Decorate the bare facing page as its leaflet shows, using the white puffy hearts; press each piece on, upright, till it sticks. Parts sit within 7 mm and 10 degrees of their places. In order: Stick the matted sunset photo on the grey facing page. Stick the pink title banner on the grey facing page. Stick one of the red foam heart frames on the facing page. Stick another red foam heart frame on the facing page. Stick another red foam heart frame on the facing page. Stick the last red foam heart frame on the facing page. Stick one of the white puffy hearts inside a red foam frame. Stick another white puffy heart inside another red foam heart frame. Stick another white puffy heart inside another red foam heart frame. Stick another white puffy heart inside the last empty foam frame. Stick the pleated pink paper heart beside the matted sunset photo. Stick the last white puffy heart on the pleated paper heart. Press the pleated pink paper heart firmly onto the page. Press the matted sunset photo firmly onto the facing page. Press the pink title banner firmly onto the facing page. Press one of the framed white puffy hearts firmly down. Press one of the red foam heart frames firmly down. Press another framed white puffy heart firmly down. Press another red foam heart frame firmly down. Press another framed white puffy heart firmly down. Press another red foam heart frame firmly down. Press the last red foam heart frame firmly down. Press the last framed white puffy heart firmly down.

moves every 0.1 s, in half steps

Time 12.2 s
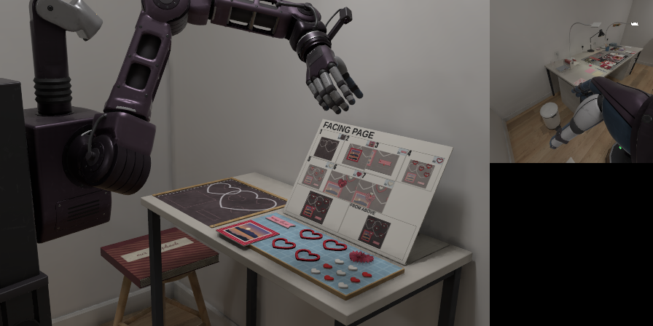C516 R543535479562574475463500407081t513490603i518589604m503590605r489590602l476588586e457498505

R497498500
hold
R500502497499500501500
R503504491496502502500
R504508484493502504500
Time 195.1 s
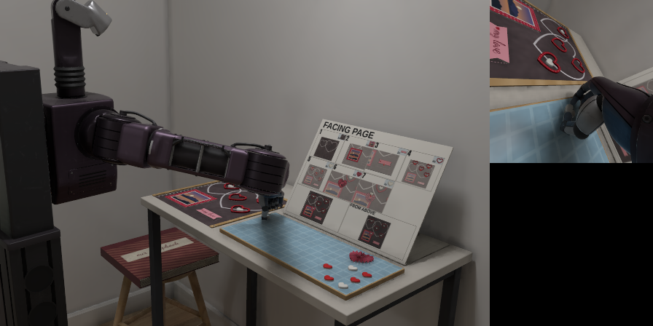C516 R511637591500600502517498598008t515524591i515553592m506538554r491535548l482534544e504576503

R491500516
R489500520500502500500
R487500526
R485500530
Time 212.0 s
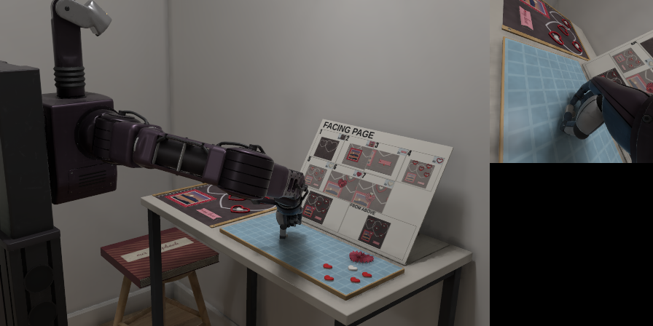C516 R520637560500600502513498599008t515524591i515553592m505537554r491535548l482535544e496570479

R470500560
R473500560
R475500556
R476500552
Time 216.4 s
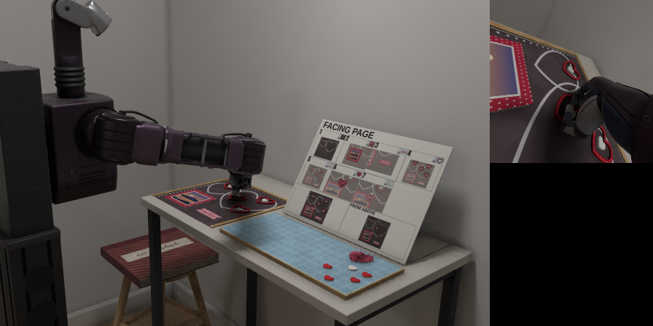C516 R490640641500600502517498598008t515524590i515553592m505537554r491535548l482535544e496582552

R496508507
R497506503
R497506500t499503499
hold
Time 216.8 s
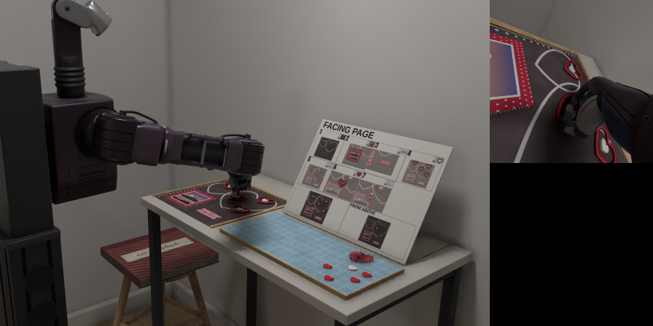C516 R490641642500600502517498598008t515524590i515553592m505537554r491535548l482535544e495583553

hold
Ri501496498
Rt500501499i500499499
Rt500499500i500501500
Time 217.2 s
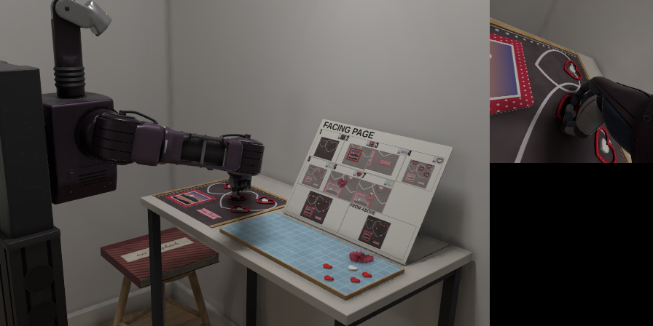C516 R490641642500600502517498598008t514525590i515553592m505537554r491535548l482535544e495583553

Rt500496501i499503500
Ri500503500
Rt500496501
Ri500502500
Rt500496500
hold
R499500501
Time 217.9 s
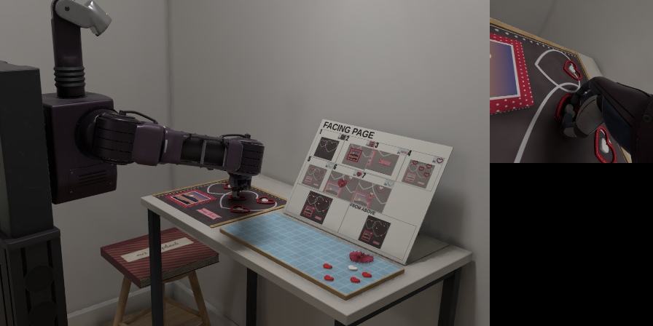C516 R490641642500600502517498598013t514521589i514557592m505537554r491535548l482535544e495583553

R497496503t499497501i499501500
R497492503
R497488500t500498501
R497484497t501502500i500501500m500500502r500500502l500500501
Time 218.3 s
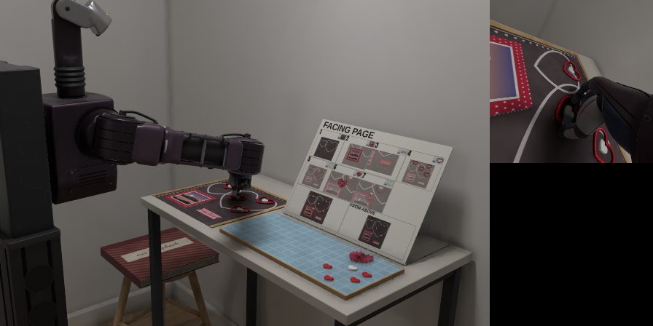C516 R490640642500600502517498598016t514519590i514557592m505537554r491535548l482535544e495582553

R497486497m500499505r500500503l500499503
R497490500t500503500m500500505r500499503
R497496500i500499499m500500505l501498504
Rm500500504r500500502
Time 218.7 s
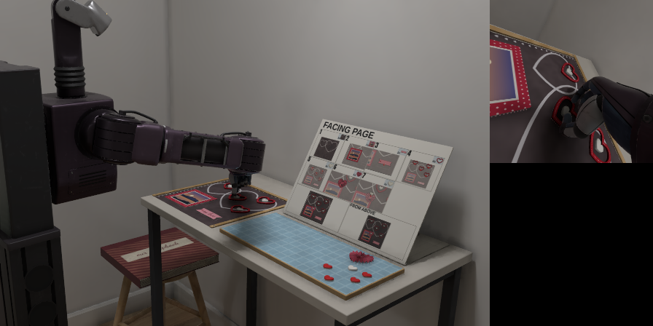C516 R490638642500600502517498598013t514521590i514558592m505537559r491534551l482534547e496581553

Ri500499500r500500502
Rl500500502
R500500500t500504500i500495500m500500501r500499503
R506502503i501495500
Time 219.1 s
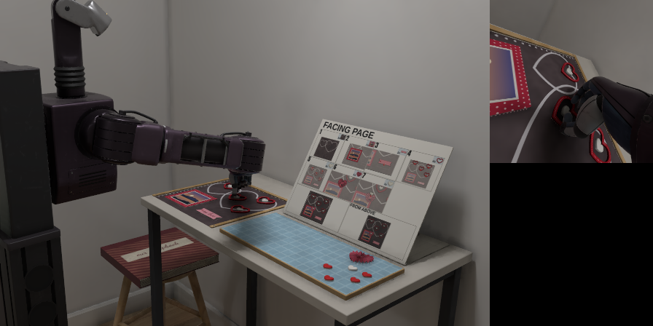C516 R490638642500600502517498598010t514523590i514555592m505536562r491534554l482533550e496581553

R506504503i501495500
R501502501t500503500i500495500
R500502500i500495500
R497502500t500497500i500495500
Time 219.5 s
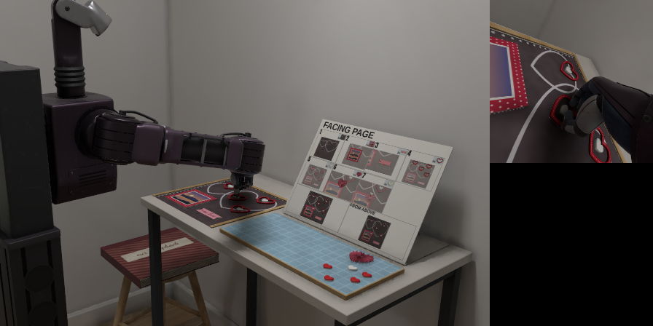C516 R491639642500600502517498598004t514527591i515550592m505536562r491534555l482533550e496582553

R497504500i501495500
R497506500i501495500
R497508500i501495499
R497510500t500503499i500498498
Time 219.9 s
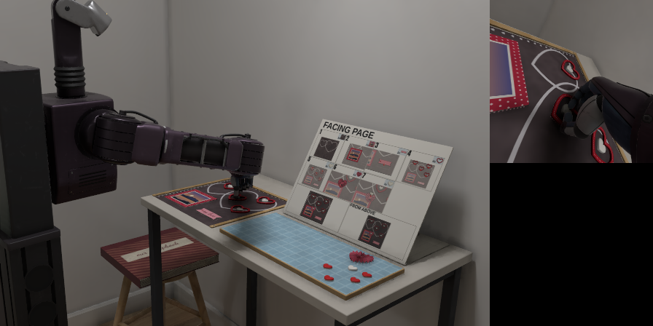C516 R491640642500600502517498598004t514523590i516544591m505536562r491534555l482533550e495583553

R497510500t501507498i501496497m500500498r500500498l501500498
R499510499t501510497i501495497m500500497
R497510500i501495498r500500497
Rt501507498i500496499m500500497l501500498
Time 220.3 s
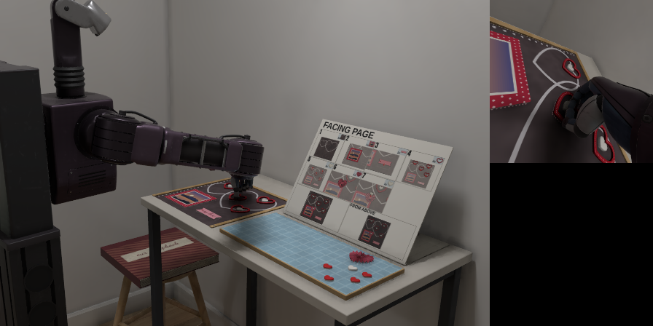C516 R491641642501600502517498598000t515530588i517539588m505537560r491534553l482533548e495583553

Rt501506499i500496500m500500497r500500498
Rt501506499i500496499r500500498l500500498
Rt501508498i501495498m500500497r500500498l500500498
Rt501508498r500500498
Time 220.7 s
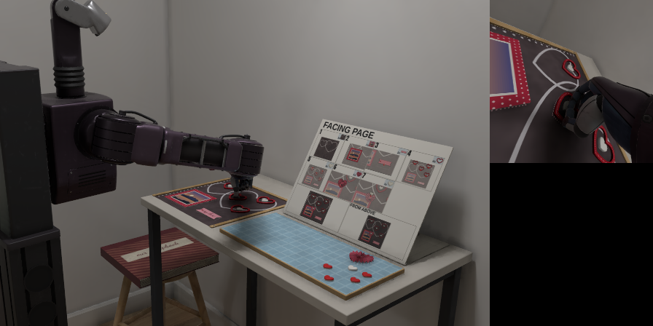C516 R491641642500600502517498598000t515530588i517539589m505537557r492533551l482533546e495583553

Rm500500498r500500498l500501498
R500506500i501496498m500500498l500500499e500496503
R501496499t500500503i499504503m500500501r500501500e504488496
R503482494t499488507i497522508m500501503r500500502l501499503
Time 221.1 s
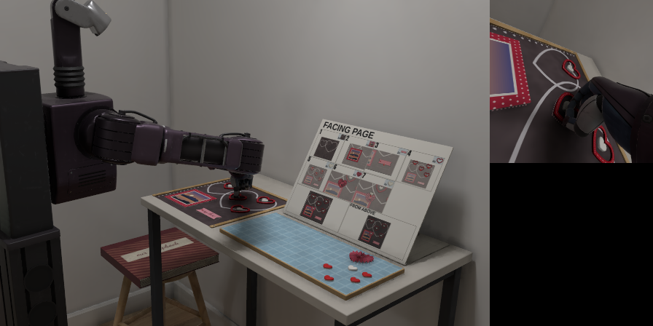C516 R491640642501600502517498598000t514531590i516541591m505537555r492534550l482533545e495582553

R507462484t498474508i496532508m500500504r500501504l500500503
R512448470i497531506l500500503
R518448449t499483502m500500505r500500503
R526452431t500492500l500500501
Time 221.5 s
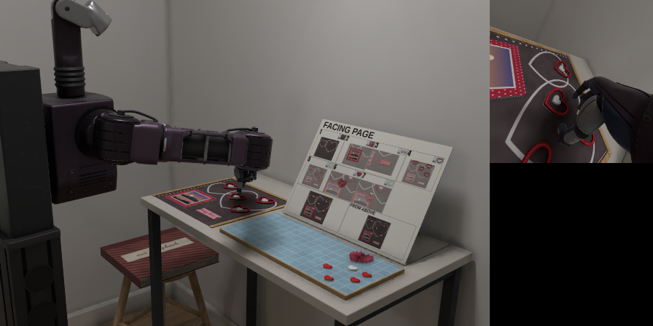C516 R495631634501600502517498598037t513506597i513574599m505537560r492534554l482533548e500577546

R533468416t500496500r500500502l500500501
R537480406497498500500l500500501e527478407
R540490400r500500501l500500501e521480402
R543494400l501500501
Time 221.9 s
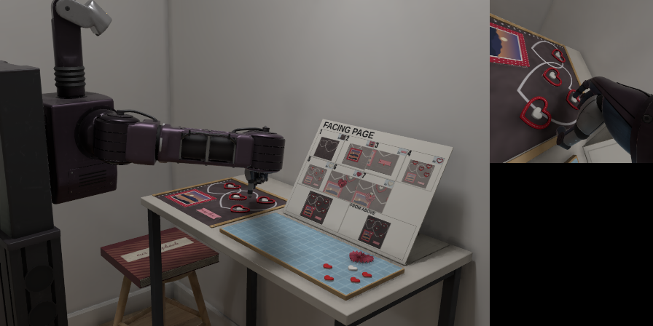C516 R503627614501600502517498599040t513503597i513575599m505537562r492534555l482533549e506573527

R547498404
R554498408
R560498411
R564500412
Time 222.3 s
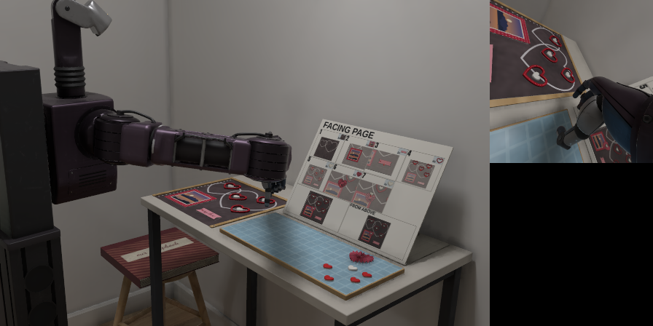C516 R515626595501600501516498599041t513503597i513575599m505537562r492534555l482533550e506572508

R567500415
R567498418499498501500
R567498418e487488447
R567500418
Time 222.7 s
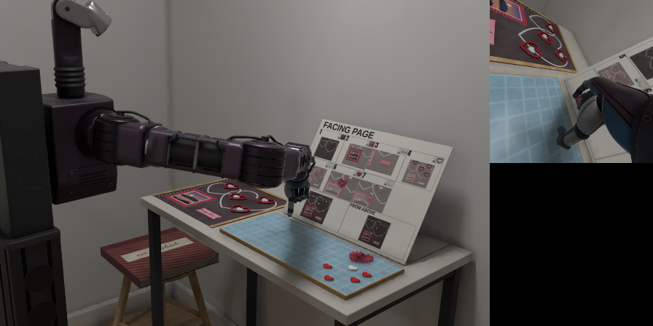C516 R529626577500600501516499599041t513503597i513575599m505537562r492534555l482533550e503570495

R570498417499500499500
R569498419
R569498419
R569500419
